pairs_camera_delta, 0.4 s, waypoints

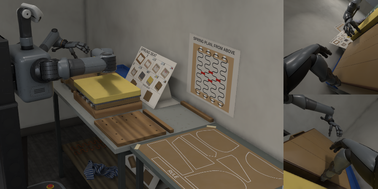R -294 -162 2608, -15 75 65, -38 -65 66, 90, tips 17 -7 124, 28 100 125, 6 100 125, -13 40 66. L -423 -278 2844, 64 73 23, -70 45 55, 90, tips 17 6 123, 28 -100 125, 6 -100 125, -17 -100 121. Base. Camera 960, 1 -93 -38

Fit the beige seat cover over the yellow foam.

R: position x=+2 y=+32 z=+15 rotation rx=+0.0 ry=-0.3 rz=+0.7 grip=-1 thumb thumb_x=+0 thumb_y=+1 thumb_z=+0 index index_x=+0 index_y=+0 index_z=+0 middle middle_x=+0 middle_y=+0 middle_z=+0 ring ring_x=+0 ring_y=+0 ring_z=+0 | L: position x=-2 y=+35 z=+11 rotation rx=-0.4 ry=-0.2 rz=+0.5 grip=-1 thumb thumb_x=+1 thumb_y=-1 thumb_z=+1 index index_x=+0 index_y=+0 index_z=+1 middle middle_x=+0 middle_y=+0 middle_z=+0 ring ring_x=+0 ring_y=+0 ring_z=+0 | base forward=+0 left=+0 turn_left=+0.0
